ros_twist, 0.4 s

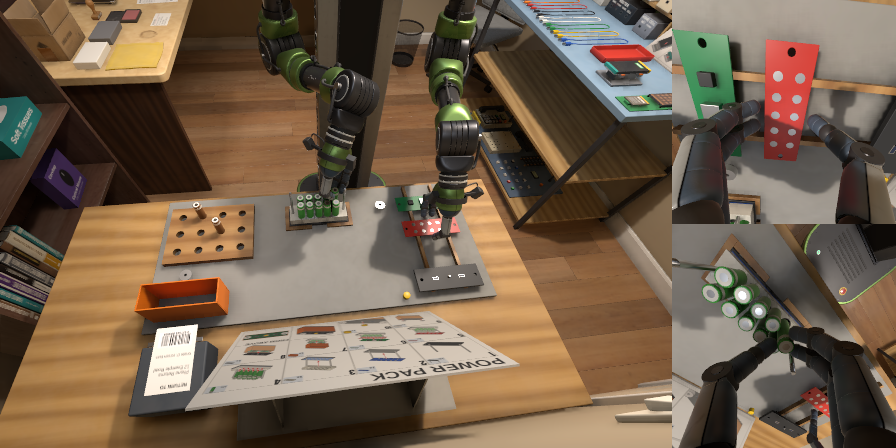R 428 -125 105, -1 2 -100, -80 60 1, 12, tips 0 -16 145, 12 14 146, -12 13 147. L 506 123 38, -2 -1 -100, 100 0 -2, 52, tips 0 35 146, 12 -34 147, -12 -34 147. Base. Camera 900 -199 688, -54 9 -84, 12 99 3

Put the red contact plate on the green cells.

right_twist: {linear: {x: 0.008, y: -0.118, z: 0.090}, angular: {x: -0.01, y: -0.01, z: -0.07}}
right_gripper: {position: 0.037}
right_thumb: {thumb_x: 0.000, thumb_y: -0.036, thumb_z: 0.001}
right_index: {index_x: 0.000, index_y: 0.036, index_z: 0.001}
right_middle: {middle_x: 0.000, middle_y: 0.039, middle_z: -0.001}
left_twist: {linear: {x: 0.000, y: -0.001, z: -0.009}, angular: {x: 0.00, y: 0.00, z: 0.00}}
left_gripper: {position: 0.052}
left_thumb: {thumb_x: 0.000, thumb_y: 0.000, thumb_z: 0.000}
left_index: {index_x: 0.000, index_y: 0.000, index_z: 0.000}
left_middle: {middle_x: 0.000, middle_y: 0.000, middle_z: 0.000}
cmd_vel: {linear: {x: 0.000, y: 0.000}, angular: {z: 0.000}}
